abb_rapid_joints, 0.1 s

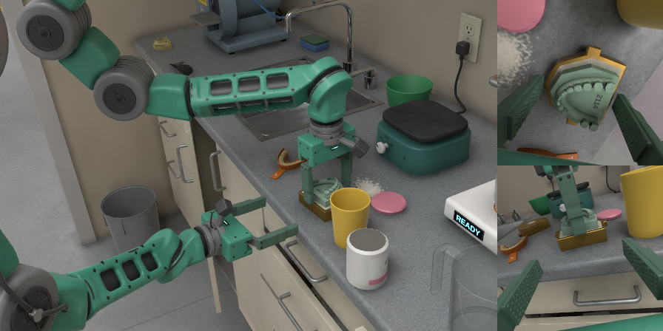R joints -72 -25 23 65 53 47 113, 283 172 31, 81 58 -11, 58 -81 0, 104. L joints 2 -32 56 69 143 114 87, 391 247 39, 0 0 -100, -81 -59 0, 88. Torso joints 647. Base. Camera 350 -695 709, -11 84 -54, 99 7 -9
T_ROB_R: MoveAbsJ [-71.9,-25.1,23.0,65.3,53.4,46.9,112.8], vmax, fine, tool0;
T_ROB_R: g_MoveTo 104.0;
T_ROB_L: MoveAbsJ [1.6,-32.2,55.8,69.3,142.7,113.6,87.0], vmax, fine, tool0;
T_ROB_L: g_MoveTo 88.2;
Set_torso [647.3];
Set_base [0.0,0.0,0.0];

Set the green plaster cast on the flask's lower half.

T_ROB_L: MoveAbsJ [1.6,-32.4,56.2,69.6,142.3,114.3,86.6], vmax, fine, tool0;
Set_base [0.0,0.1,0.0];
